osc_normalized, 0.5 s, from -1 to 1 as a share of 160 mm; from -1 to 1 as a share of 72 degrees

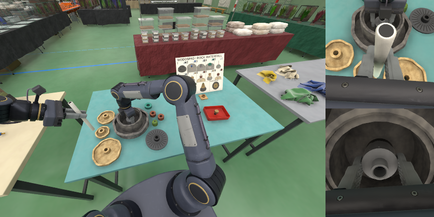R 517 9 52, 0 0 -100, -94 -34 0, 51. L 477 195 225, 19 -74 -64, -97 -25 0, 15. Base. Head -21 47. Camera 47 -28 607, 63 -25 -73, -37 -93 0

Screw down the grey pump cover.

[-0.002, 0.004, -0.004, 0.002, 0.001, -0.822, 0.25, 0.000, 0.000, 0.000, 0.000, 0.000, 0.000, 0.97, 0.000, 0.000, 0.000, 0.000, 0.000]
